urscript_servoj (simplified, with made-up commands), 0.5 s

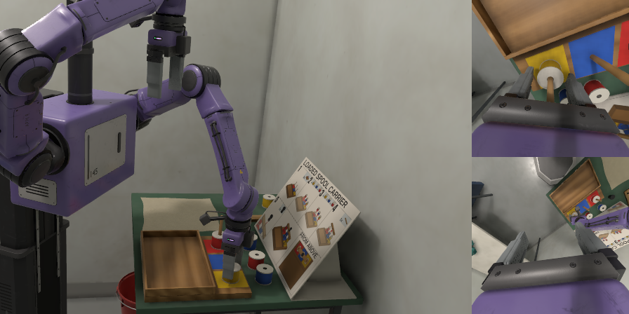R joints 157 32 75 89 26 -147 121, 339 -117 1355, 0 0 -100, 0 100 0, 94. L joints 127 -13 21 92 -5 -41 46, 491 51 858, 0 0 -100, 1 100 0, 64. Torso joints 762. Base. Camera 769 -1071 1569, -25 91 -32, 95 29 10
right: servoj([2.7319, 0.5527, 1.3136, 1.5541, 0.4520, -2.5610, 2.1055])
right: rq_move(0)
left: servoj([2.2136, -0.2270, 0.3634, 1.6043, -0.0910, -0.7215, 0.8018])
left: rq_move(80)
set_torso([0.762])
set_base([0.000, 0.000, 0.0000])

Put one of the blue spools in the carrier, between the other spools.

right: servoj([2.7346, 0.5523, 1.3129, 1.5540, 0.4547, -2.5622, 2.1068])
left: servoj([2.3015, -0.1987, 0.3934, 1.6396, -0.0613, -0.7868, 0.8137])
set_base([0.000, 0.000, 0.0003])
